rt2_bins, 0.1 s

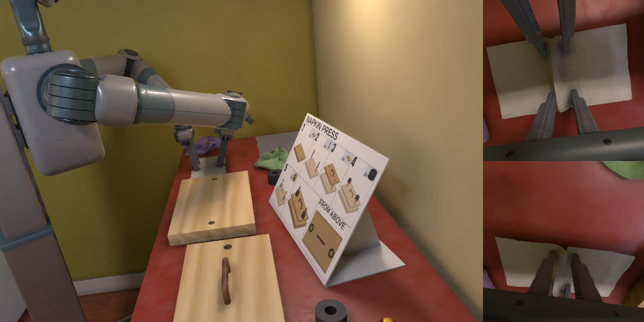R 586 141 17, -29 18 -94, -51 -86 0, 29. L 505 188 15, 11 -7 -99, -52 -86 0, 29. Base. Camera -57 -1135 565, 47 81 -36, 83 -54 -14

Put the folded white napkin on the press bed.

0 128 128 128 128 128 128 209 128 128 128 128 128 128 207 128 128 128
